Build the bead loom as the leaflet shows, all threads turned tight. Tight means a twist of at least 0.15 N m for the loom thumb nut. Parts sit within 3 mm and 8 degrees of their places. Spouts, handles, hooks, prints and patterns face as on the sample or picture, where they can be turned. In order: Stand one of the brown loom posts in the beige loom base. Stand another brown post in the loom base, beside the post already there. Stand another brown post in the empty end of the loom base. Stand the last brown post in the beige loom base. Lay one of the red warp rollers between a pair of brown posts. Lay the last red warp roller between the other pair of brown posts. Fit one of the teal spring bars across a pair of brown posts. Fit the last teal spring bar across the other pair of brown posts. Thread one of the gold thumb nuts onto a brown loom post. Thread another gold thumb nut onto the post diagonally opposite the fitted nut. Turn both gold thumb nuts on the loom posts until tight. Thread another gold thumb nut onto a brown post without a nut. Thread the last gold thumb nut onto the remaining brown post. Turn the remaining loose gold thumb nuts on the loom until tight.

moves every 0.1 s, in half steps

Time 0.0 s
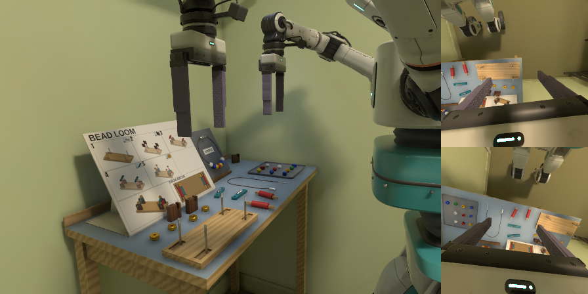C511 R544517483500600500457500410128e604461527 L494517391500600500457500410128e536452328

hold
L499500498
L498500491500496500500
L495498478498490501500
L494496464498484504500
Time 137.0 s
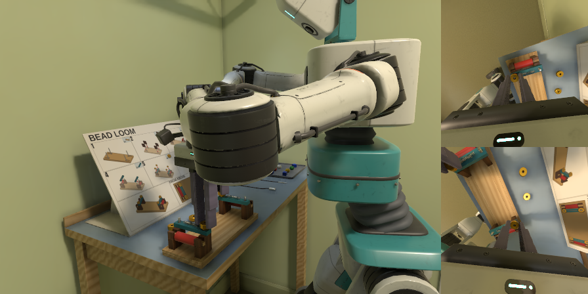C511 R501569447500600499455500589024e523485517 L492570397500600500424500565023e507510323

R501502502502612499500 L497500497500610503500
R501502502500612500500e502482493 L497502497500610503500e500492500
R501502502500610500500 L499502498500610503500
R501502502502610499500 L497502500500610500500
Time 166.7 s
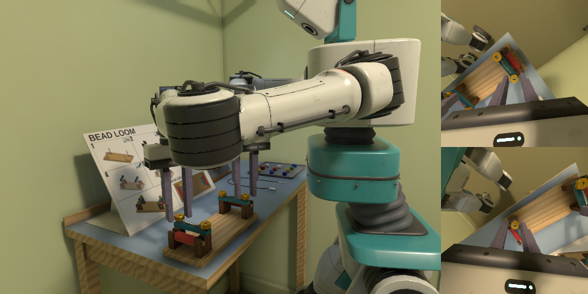C511 R517569438500600500408500461034e520494512 L476570406500600500419500441033e498509335

R500500500499390498500 L500500500500392500500
R500500500500392500500 L500500500500392500500
R500500500500392500500 L500500500500392500500
R500500500500390500500 L500500500500392500500
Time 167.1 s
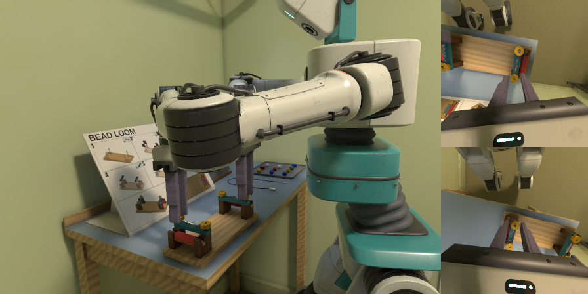C511 R517569437500600500466500406034e520495512 L476570406500600500487500401033e498510335

R500500500500390500500 L500500500500392500500e500500500
R500500500500390500500 L500500500500392500500
R500498500500390500500 L500500500501390502500
R500498500500390500500 L501500502501392502500
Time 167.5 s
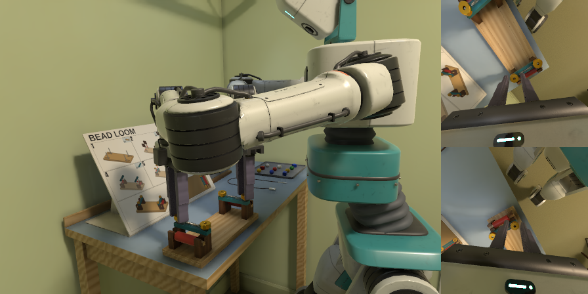C511 R517569438500600500537500407034e520495512 L476570406500600499555500417033e498511335

R500500500500398500500 L500500500500400500500
R500502500500436500500 L500500500500436500500
hold
R500500500
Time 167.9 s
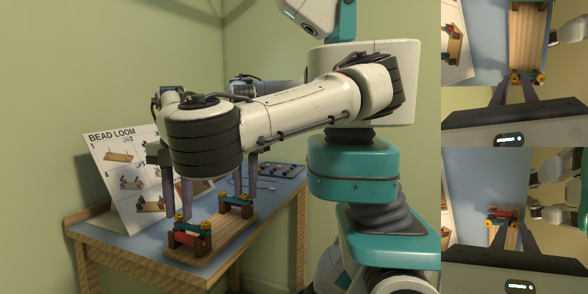C511 R517569438500600500583500444034e520496512 L476570406500600500592500462033e498512335

hold
R500500500500500500466 L500500500500500500467
hold
hold
hold
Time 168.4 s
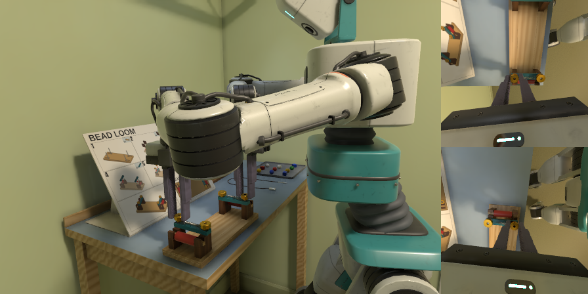C511 R517569438500600500583500444024e520496512 L476570406500600500592500462024e499512335

hold
hold
R500500500500508500500 L500500500500508500500
R500500500500546500500 L500502500500546500500e499490498
R500500500500588500500e500492497 L500502500500588500500
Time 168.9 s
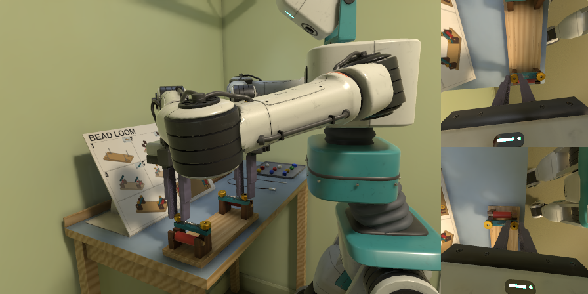C511 R517569437500600500574500432024e520496512 L476570406500600500586500449023e498512335

R500500500500606500500 L500502500499606498500
R498500501500610500500 L500502500499610498500
R498500501500612500500 L500502500500610500500
R498500501501612502500 L500502500500610500500
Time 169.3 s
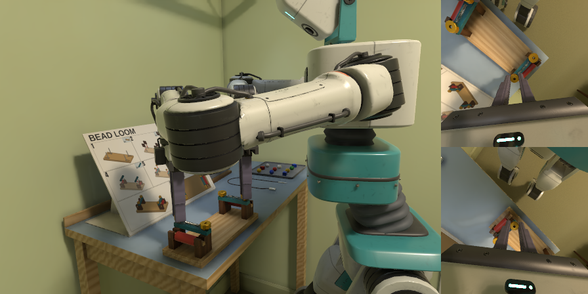C511 R517569437500600500501500400024e520495512 L476570406499600500521500402023e498511335

R498500501501610502500 L500502500499612498500e498492501
R500500503502610499500 L500502500499612498500
R500500503502610499500 L500502500499610498500
R500500503500612500500 L499502498500610500500
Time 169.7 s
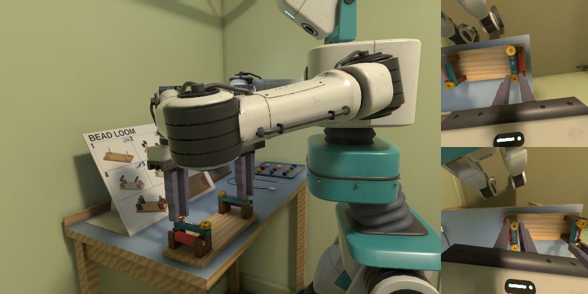C511 R517569437500600500427500432024e520494512 L476570406500600500442500419023e498510335

R501500504500612500500 L499502498500610500500
R501500504502610499500 L499502498498610501500e499488498
R501502504502610499500 L499502498498612501500
R504502505502610499500 L499502498500612500500
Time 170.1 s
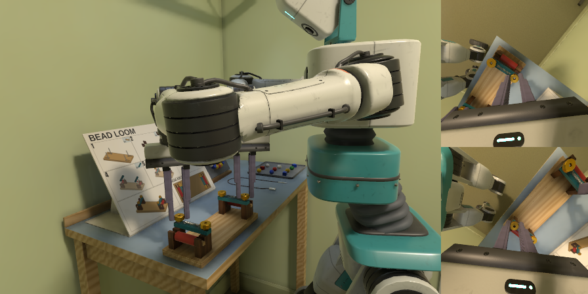C511 R517570437500600499400500509024e520494512 L476570406500600500401500489023e498508335

R504502505502610499500e500488497 L499502498500610500500
R504502505502612499500 L499502498498610501500
R505502503502612499500 L499502498498610501500
R505502503500610497500 L499502498500610500500
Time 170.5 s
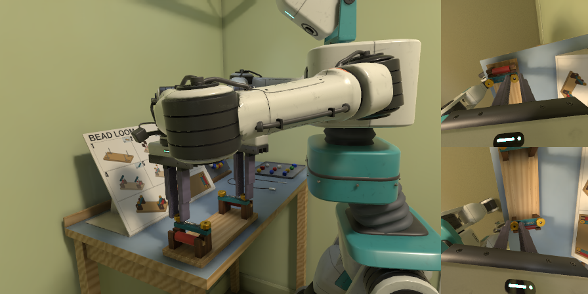C511 R516570437499600500440500580024e520492512 L476570406500600500425500566023e498508335

R505502503500610497500 L499502498500610500500
R507502502500610497500 L499502498498610501500e498490501
R507502502500610497500 L499502498498610501500
R507502502500610497500 L499502498500610500500
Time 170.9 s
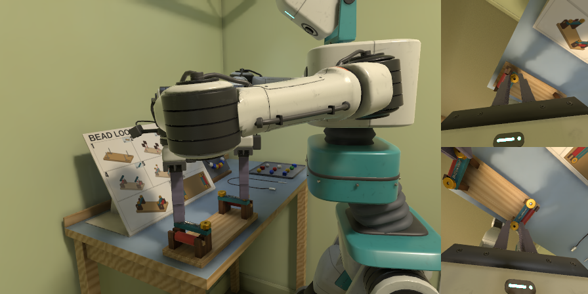C511 R516570437499600500519500598024e520491512 L476570406500600500498500600023e498506335

R507502499500610497500 L499502498500612500500
R507502499500610497500 L499502498500612500500
R507502499499610498500 L499502498500610500500
R504502499499602498500 L499502498500602500500e498492504
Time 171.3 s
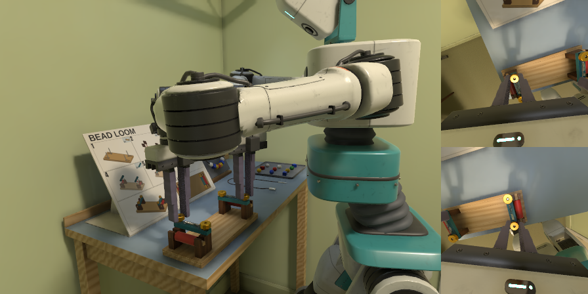C511 R517570438499600500585501552024e520490512 L476570406500600500573500569023e498507334

R504502499500564497500 L499502498500564500500
L499502498500524500500
R504502499499504498500
hold
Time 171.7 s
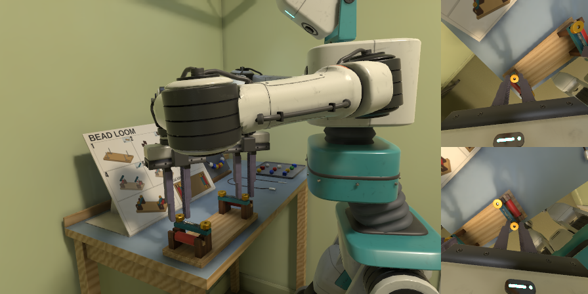C511 R517570438499600500597501525024e521490512 L476570406500600500590500544023e498505334

hold
R503502497502498499510 L499502498500498500510
hold
hold
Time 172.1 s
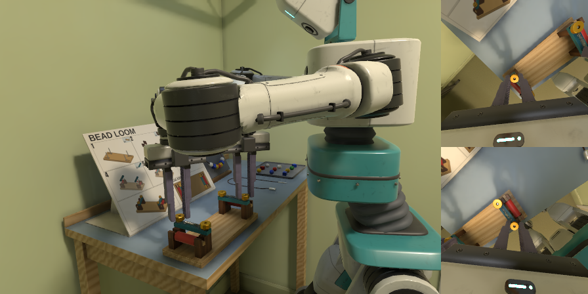C511 R517570438499600501597500525024e520490511 L476570406500600500590500545023e498505334

R504502499499498498500
hold
hold
R500498500500492500500 L500500503500492500500
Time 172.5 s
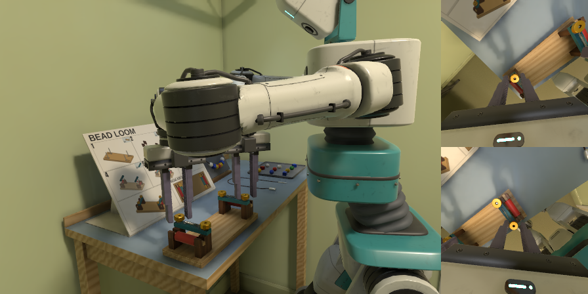C511 R517570438500600500597500526034e520490512 L476570406500600500589500545033e498506334

R499498498500454500500 L501500502500456500500
R499500498500412500500 L500500500500418500500
R500500500500394500500 L500500500500402500500
R500500500500390500500 L500500500500398500500
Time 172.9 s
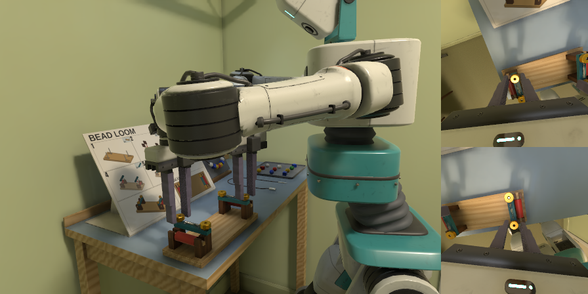C511 R517570437500600500569500572034e520491512 L476570406500600500556500583033e498507334

R500500500500388500500 L500500500500398500500e498498504
R500500500500390500500 L500500500500398500500
R500500500500390500500 L500498500500398500500
R500500500500390500500 L500500500498396501500
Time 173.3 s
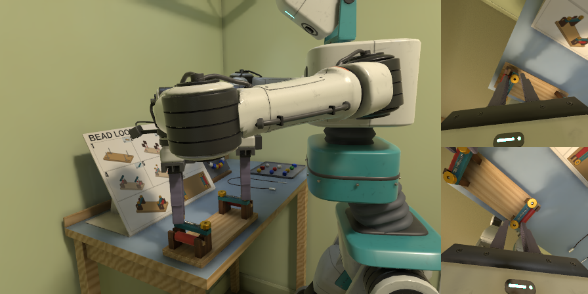C511 R517570437500600500493500600034e520492512 L476570406500600500482500598033e498507334

R500500500500390500500 L500500500498396501500
R500500500500388500500 L501500502500398500500e500502500
R500500500500388500500 L500500500500398500500
R500500500500390500500 L500500500500398500500
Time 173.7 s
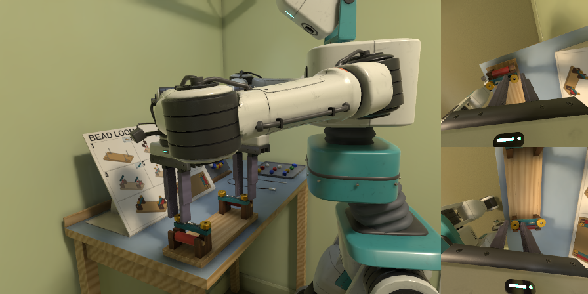C511 R517570437500600500428500569034e520493512 L476570406500600500424500565033e498508335

R500500500500390500500 L500500500500398500500
R500500500500390500500 L500500500500398500500e500500500
R500500500502390499500 L500500500500398500500
R500500500502390499500 L500500500500396500500
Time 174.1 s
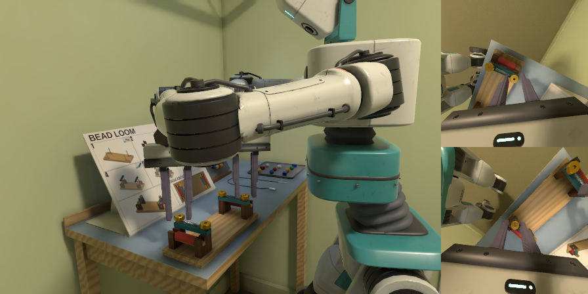C511 R517570438500600500401500483034e520494512 L476570406500600500401500484033e498509335

R500500500499390498500 L500500500500396500500
R500500500499390498500e501498502 L500500500498398501500e500502500
R500500500500388500500 L500500500498398501500
R500500500500388500500 L500500500500398500500
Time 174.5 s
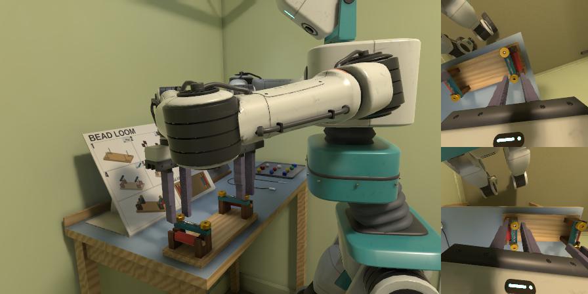C511 R517570437500600500438500422034e520494512 L476570406500600499433499426033e498510335

R501500502500390500500 L500500500501398502500
R500500500500390500500 L500500500500398500500e500502500
R500500500500390500500 L500498500500398500500
R500500500500390500500 L500498500500396500500
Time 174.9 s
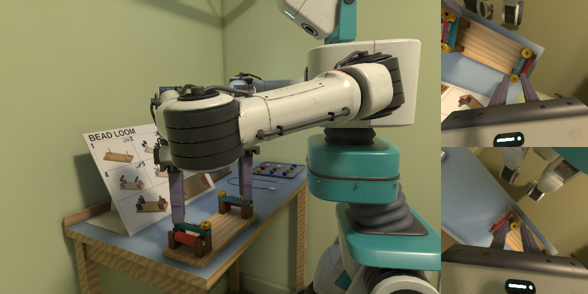C511 R517570437500600500526500404034e520495512 L476570406500600499514499401033e498511335

R500500500500390500500 L500500500501396502500e502502499
R500500500500396500500 L500500500501398502500
R500500500500436500500 L500500500500398500500
R500500500500478500500 L500502500500404500500
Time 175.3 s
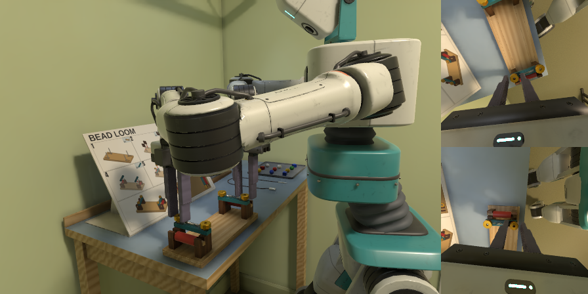C511 R517570438500600500582500442034e520496512 L476570406500600500579500439033e498512335

L500502500500440500500
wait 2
L500500500500500500500
hold
R500500500500500500467 L500500500500500500466
hold
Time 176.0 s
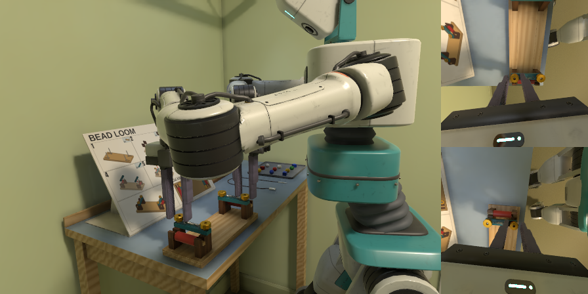C511 R517570438500600500583500444034e520496512 L476570406500600499593500462033e498512336

hold
hold
hold
hold
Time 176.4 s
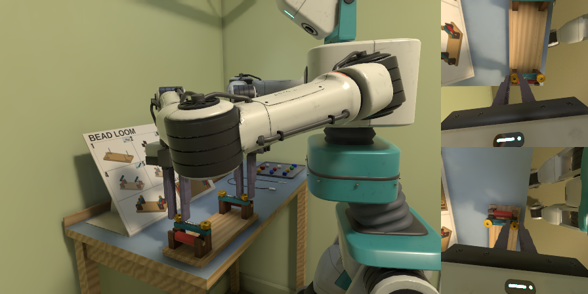C511 R517570438500600500583500444024e520496512 L476570406500600499593500462023e498512336

R500500500500506500500 L500498500500508500500
R500500500500546500500 L500500500500546500500e499490498
R500500500500588500500 L500500500500588500500
R500500500500606500500 L500500500500606500500
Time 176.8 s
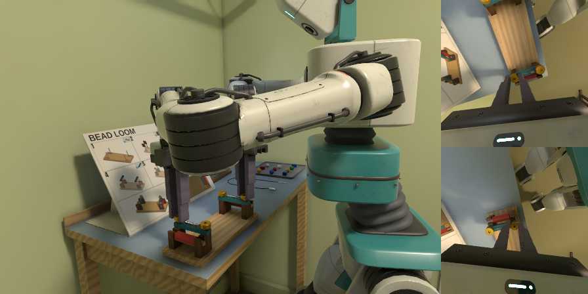C511 R517570438500600500559500419024e520496512 L476570406500600499575500433023e498511335

R498500501500610500500 L500500500500610500500
R498500501501610502500e500492500 L500500500500612500500
R498500501501612502500 L500500500500610500500
R498500501500612500500 L502500499500610500500
